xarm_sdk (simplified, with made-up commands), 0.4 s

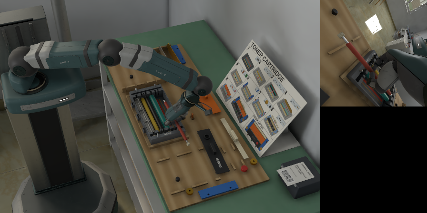R 309 513 94, -32 13 -94, 1 -99 -14, 1, tips 18 34 107, 20 56 108, 7 45 63. Base. Camera 1418 45 1386, -66 24 -71, 34 94 0
arm.set_servo_cartesian([309.2, 512.7, 94.0, -171.2, 18.2, 3.5])
arm.set_gripper_position(13)
arm.move_thumb(17.8, 33.9, 106.7)
arm.move_index(19.5, 56.0, 108.2)
arm.move_middle(6.7, 44.6, 63.1)
base.move(0.0, 0.0, 0.0)

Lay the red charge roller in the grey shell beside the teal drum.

arm.set_servo_cartesian([310.1, 512.7, 93.9, -171.2, 18.3, 3.5])
arm.set_gripper_position(0)
arm.move_thumb(18.7, 41.8, 102.6)
arm.move_index(20.5, 48.2, 103.4)
arm.move_middle(6.7, 44.6, 63.0)
base.move(-80.6, -0.1, 0.1)
